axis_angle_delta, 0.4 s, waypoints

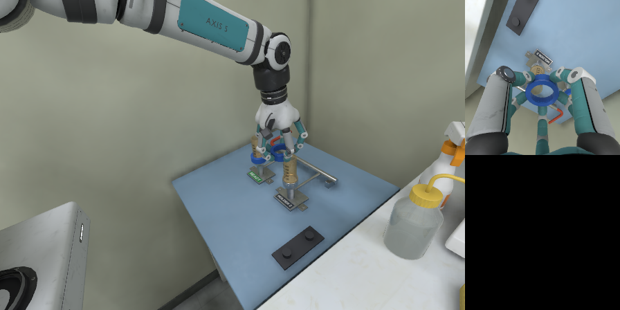R 677 88 202, 7 1 -100, 22 98 2, 53, tips 0 -34 146, 32 -11 146, 20 27 147, -20 28 146, -33 -11 146. Base. Camera 385 -306 538, 30 78 -56, 87 -46 -17

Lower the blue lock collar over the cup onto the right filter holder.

position: 2.7 -0.3 -0.5; rotation: -0.20 0.82 0.54 4.4; gripper: 3.8; thumb: 0.0 0.7 -0.2; index: -1.0 0.4 -0.4; middle: -0.7 -1.0 -0.5; ring: 0.6 -0.8 -0.4; little: 1.1 0.4 -0.4
